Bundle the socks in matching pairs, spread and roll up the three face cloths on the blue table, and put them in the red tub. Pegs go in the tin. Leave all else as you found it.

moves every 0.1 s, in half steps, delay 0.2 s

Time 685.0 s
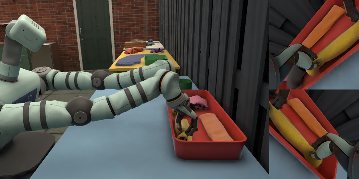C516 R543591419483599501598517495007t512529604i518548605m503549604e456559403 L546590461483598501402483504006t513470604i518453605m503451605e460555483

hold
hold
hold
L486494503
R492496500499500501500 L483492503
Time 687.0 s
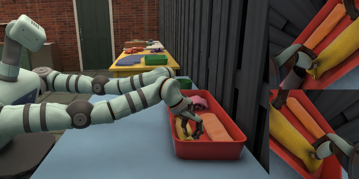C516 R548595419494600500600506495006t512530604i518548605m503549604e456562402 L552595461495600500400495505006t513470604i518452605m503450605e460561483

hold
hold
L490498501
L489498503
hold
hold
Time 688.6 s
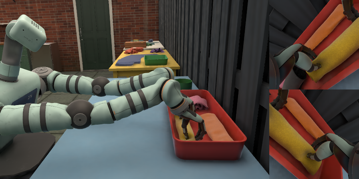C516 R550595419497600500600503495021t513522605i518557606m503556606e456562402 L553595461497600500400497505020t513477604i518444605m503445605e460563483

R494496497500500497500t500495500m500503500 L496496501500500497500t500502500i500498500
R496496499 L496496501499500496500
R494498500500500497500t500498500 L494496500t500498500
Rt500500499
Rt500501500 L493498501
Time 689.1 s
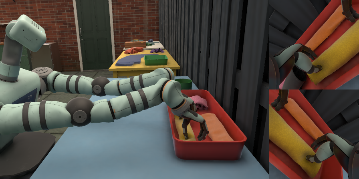C516 R551595419499600500600501495032t513515605i518560606m503560606e457560402 L554595460500600500400500505029t513483604i518441605m503440605e460562483

Rt500502500
Rt500502500
Rt500503500
Lt500499501
Rt500503500 L490496501
R492492497 L490492501501502499500
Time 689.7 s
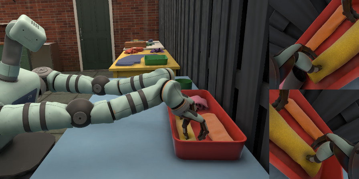C516 R551595419499600500600501495030t513518604i518560606m503560606e456560402 L554595461500600500400500505028t513481604i518441605m503440605e460562483

R492486497 L490486501
R490480499500498497500 L492480503500500497500
R490474499500498494500 L492474503
R493468499499500493500t500499500 L492468503500500494500
R494464497499500493500 L493462501500500492500
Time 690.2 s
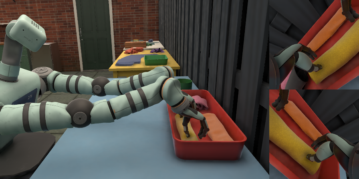C516 R551592419501600500600499496028t513520604i518560606m503560606e456560401 L554592461501600500400501505028t513481605i518441605m503440605e460563483

R493462499500500492500 L493462501500500492500
R494462500500500489500 L494460500501500490500
R496460499499500487500 L494462500500500489500
R497462497499500487500e501502490 L494462500499500484500
R499462499500500486500 L497462500499500484500
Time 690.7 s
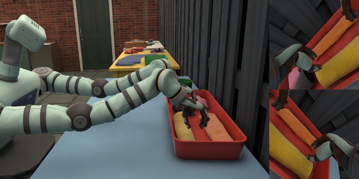C516 R552582419510599499599490496029t513519604i518560606m503560606e456564402 L555582461510599500401510505027t513481605i518441605m503440605e460565483

R500462500500500483500 L499462499500500486500
R500468500500500486500 L497466500500500486500
R500474500500500489500 L497474500499500487500
R499478499500500492500 L499480501500500492500
R497484500500500494500 L499484501500500494500
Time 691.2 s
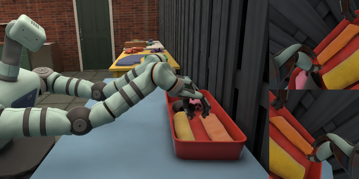C516 R553574418522597499597478496029t513519604i518560606m503560606e456567401 L555573461523597499403523505027t513481605i518441605m503440605e459568483

L497490500
hold
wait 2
R497496500
R500496500 L499496499
hold
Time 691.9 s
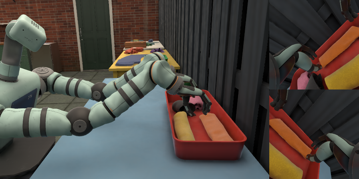C516 R554571419526597499597474496029t513519604i518560606m503560606e456567401 L556571461526597499404526505027t513481605i518441605m503440605e459569483

L497496500
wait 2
R494494500 L496494501
R493482499499500499500e496478501 L494482500e499478504
R492462500500500497500e490450501 L492462500500500497500e490452504
R490444501e483420500 L489444500e483424503
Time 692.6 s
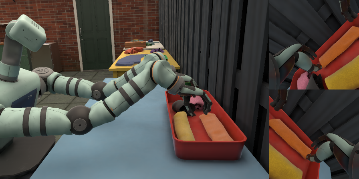C516 R554571419526597499597474496029t513519604i518560606m503560606e456566401 L556571461526597499404526505027t513481605i518441605m503440605e459568483

R489438500e480402500 L489438500e483408503
R492448500e483400500 L492448500e484408504
R497458500e482400499 L497460500e484410504
R493454499500500497500e482408499 L499464501e484410504
R483430497500500494500e480418500 L492448503500500497500e482410504
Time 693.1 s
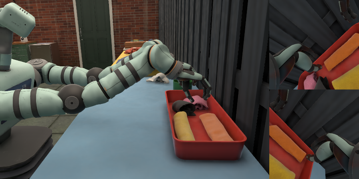C516 R554557419527596499596473496029t513519604i518560606m503560606e452546401 L555557460527596499404527505027t513481605i518441605m503440605e456550483

R476412499499500493500e477418500 L482424501500500494500e480412503
R472412500499500493500e479422501 L476416501499500493500e480420503
R475418497500500494500e477424500 L476418501499500493500e479424501
R480438500501500496500e479424501 L482438501e480426500
R487470499e489454500 L487470501500500497500e489454500
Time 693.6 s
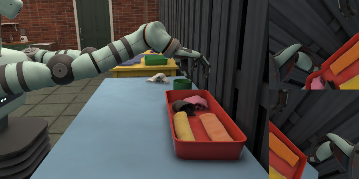C516 R551538419531595498595469496029t513519604i518560606m503560606e446524402 L554541460530595499405530505027t513481605i518441605m503440605e451527484

L493492501
hold
hold
hold
hold
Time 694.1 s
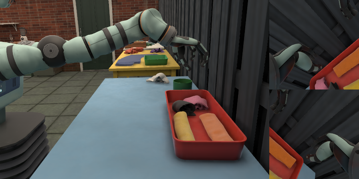C516 R550531419532595498594467496029t513519604i518560606m503560606e443513402 L553533461532595499405532505027t513481605i518441605m503440605e448518484

B500502500
B500506500
B499512500
B499517500
R490494507499500499500 B498522501
